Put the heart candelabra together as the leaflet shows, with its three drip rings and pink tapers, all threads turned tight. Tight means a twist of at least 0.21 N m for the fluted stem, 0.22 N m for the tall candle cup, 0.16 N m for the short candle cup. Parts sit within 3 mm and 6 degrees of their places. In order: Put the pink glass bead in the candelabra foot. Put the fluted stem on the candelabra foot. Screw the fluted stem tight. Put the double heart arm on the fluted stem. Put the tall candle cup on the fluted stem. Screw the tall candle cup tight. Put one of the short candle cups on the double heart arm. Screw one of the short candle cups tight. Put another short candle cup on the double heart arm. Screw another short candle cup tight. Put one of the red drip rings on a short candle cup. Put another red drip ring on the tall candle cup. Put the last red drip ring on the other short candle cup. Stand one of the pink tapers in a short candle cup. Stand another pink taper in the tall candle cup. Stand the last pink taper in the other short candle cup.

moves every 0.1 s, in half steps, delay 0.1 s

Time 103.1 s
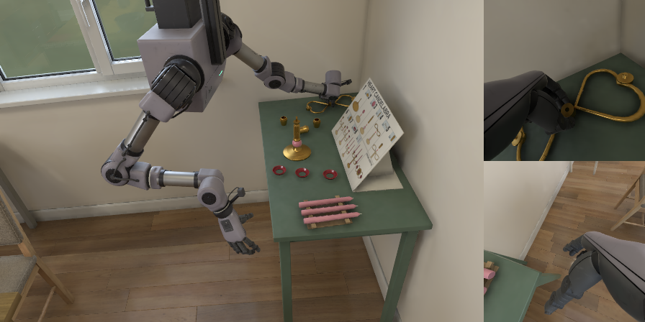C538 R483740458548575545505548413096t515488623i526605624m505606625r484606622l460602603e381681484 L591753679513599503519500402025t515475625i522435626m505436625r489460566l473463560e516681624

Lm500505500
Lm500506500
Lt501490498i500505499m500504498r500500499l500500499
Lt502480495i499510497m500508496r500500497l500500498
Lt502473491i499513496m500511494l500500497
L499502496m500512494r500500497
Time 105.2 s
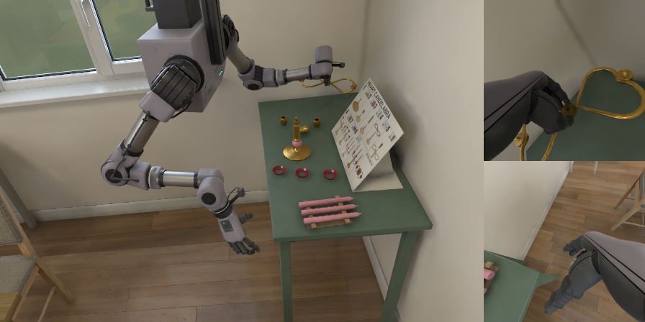C538 R483740458548576545505548413096t515488623i526605624m505606625r484606622l460602603e381681484 L580710658499599513469512406018t514471624i522436625m505441625r488457555l472460551e494687637

L491470479506520506500
L497482488502512503500
hold
hold
L501498502500500500500
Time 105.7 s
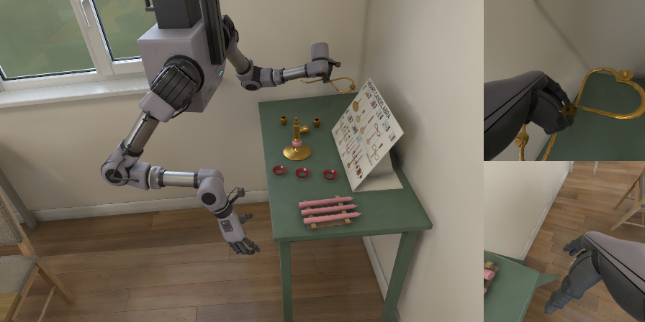C538 R483740458548576545505548413096t515488623i526605624m505606625r484606622l460602603e381681484 L578705655497599516457513411018t515471624i522436625m505441625r488457555l472460551e492688637

hold
hold
B496499500
B484495500
L497498499 B469491500
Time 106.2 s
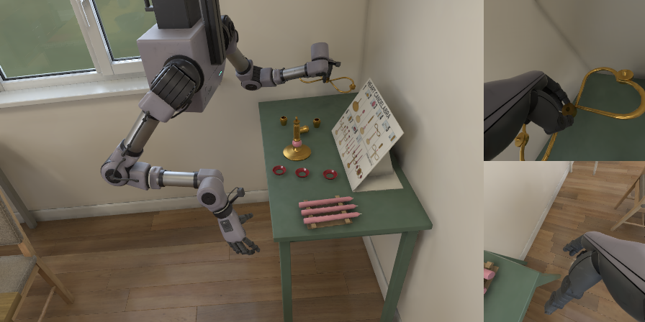C538 R483740458548575545505548413096t515488623i526605624m505606625r484606622l460602603e380681484 L577705655497599516457514411018t515471624i522436625m505441625r488457555l472460551e491688637

B460489501
Lt504477492m500511495 B462489501
B473492500
hold
hold
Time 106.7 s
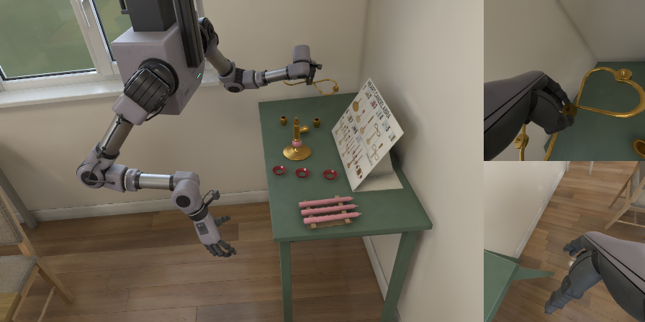C538 R463740457548576545505548413096t515488623i526605624m505606625r484606622l460602603e363681483 L558706654497599516457513411018t516472624i522436625m505441625r488457555l472460551e473688637

hold
hold
Lt502476492m500509496
hold
hold
